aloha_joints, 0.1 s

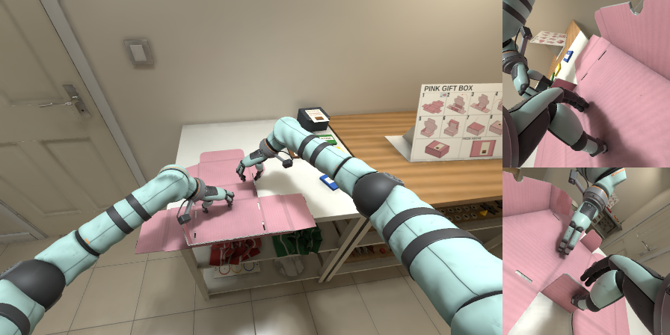R joints 70 28 -49 48 120 -81 -42, 603 -82 915, 2 4 -100, 9 100 4, 27, tips 13 19 105, 18 60 105, 4 59 106. L joints 51 30 -46 87 80 -68 -9, 525 31 875, 17 2 -98, -27 96 -3, 63, tips 11 0 104, 17 -75 106, 3 -77 105. Torso joints 277. Base. Head -8 38. Camera 123 -12 1411, 73 -11 -68, -14 -99 1
[0.898, 0.525, -0.806, 1.510, 1.399, -1.195, -0.159, 0.78, 0.011, 0.000, 0.104, 0.017, -0.075, 0.106, 0.003, -0.077, 0.105, 1.216, 0.486, -0.848, 0.836, 2.096, -1.416, -0.729, 0.34, 0.013, 0.019, 0.105, 0.018, 0.060, 0.105, 0.004, 0.059, 0.106, 0.277, 0.000, 0.000, 0.000, -0.140, 0.657]

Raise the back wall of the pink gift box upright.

[0.879, 0.519, -0.802, 1.489, 1.394, -1.163, -0.203, 0.77, 0.013, -0.003, 0.104, 0.018, -0.077, 0.106, 0.003, -0.077, 0.105, 1.233, 0.473, -0.847, 0.785, 2.111, -1.449, -0.745, 0.08, 0.014, 0.030, 0.102, 0.018, 0.053, 0.104, 0.004, 0.056, 0.105, 0.276, 0.000, 0.000, 0.000, -0.141, 0.657]
